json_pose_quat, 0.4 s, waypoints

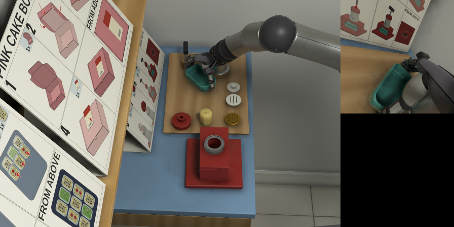R 496 -413 35, 14 10 -99, 57 -82 0, 81, tips 13 -23 96, 18 102 96, 3 102 98, -11 103 94. Base. Camera 615 860 1352, -1 -65 -76, -100 7 -4
{"arm": {"position": [0.496, -0.413, 0.035], "rotation": [0.026, -0.952, -0.295, -0.082], "gripper": 0.081, "thumb": [0.013, -0.023, 0.096], "index": [0.018, 0.102, 0.096], "middle": [0.003, 0.102, 0.098], "ring": [-0.011, 0.103, 0.094]}, "base": [0.000, 0.000, 0.000]}

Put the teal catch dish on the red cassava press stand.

{"arm": {"position": [0.496, -0.413, 0.026], "rotation": [0.025, -0.952, -0.294, -0.082], "middle": [0.003, 0.103, 0.098]}}
